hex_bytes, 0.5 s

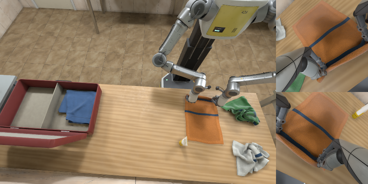R 462 1071 505, 8 83 56, -12 56 -82, 0, tips 17 42 136, 25 54 136, 9 57 136, -11 52 131. L 657 1072 479, 7 83 56, 11 -56 82, 0, tips 17 -41 135, 26 -56 136, 1 -56 136, -11 -50 131. Base. Camera 1117, 1 89 45, 100 -1 0

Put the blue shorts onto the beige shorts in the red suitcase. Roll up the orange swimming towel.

8078CB7D1B088027F6FFF8008008008008008008008008008008008007FB72C7CE4F880F80BFFF800800800800800800800800800800800800800800800
